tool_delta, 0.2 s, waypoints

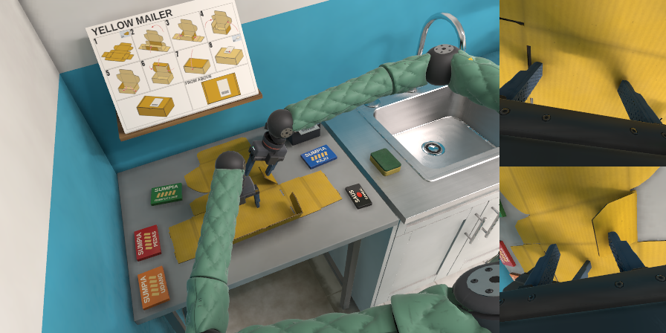R -78 882 833, -44 90 -6, 84 43 32, 71. L -144 942 725, 0 100 0, 94 0 33, 109. Base. Camera 956, -8 71 70, 99 12 0

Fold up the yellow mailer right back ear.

R498495522507501501499 L499500510504500501501 B500500500
